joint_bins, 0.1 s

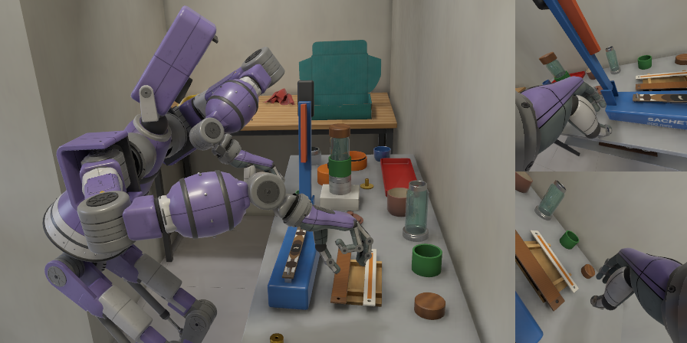R joints 130 60 -89 92 74 -45 7, 672 -277 129, 32 -8 -94, 85 46 25, 35, tips 15 21 124, 24 72 125, 6 72 125, -10 41 66. L joints 158 9 -103 128 82 -99 158, 423 -15 128, 24 -12 -96, -77 -63 -11, 38, tips 15 -20 125, 24 -73 125, 7 -73 126, -10 -41 66. Torso joints 297. Base. Camera 827 -1176 682, -32 87 -37, 95 32 -6

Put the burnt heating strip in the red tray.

129 130 124 122 141 134 110 95 128 128 128 128 128 128 128 128 128 128 128 128 123 124 130 114 123 133 107 101 128 128 128 128 128 128 128 128 128 128 128 128 129 128 128 128
